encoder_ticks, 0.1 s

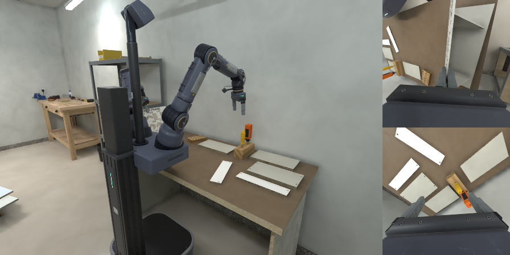R joints 1 19 -7 87 -21 65 35, 499 -327 358, 13 -4 -99, 57 82 5, 110. L joints 50 35 4 66 3 88 -52, 391 513 262, -4 -50 -87, 9 86 -50, 3. Torso joints 584. Base. Camera -608 -914 597, 71 64 -27, 67 -74 -1
2055,2266,1971,3040,1813,2782,2441,110,2616,2443,2099,2796,2078,3051,1461,3,584,0,0,2048

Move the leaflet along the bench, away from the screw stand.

2055,2266,1971,3041,1812,2781,2441,110,2634,2462,2120,2805,2066,3026,1462,0,585,0,0,2048
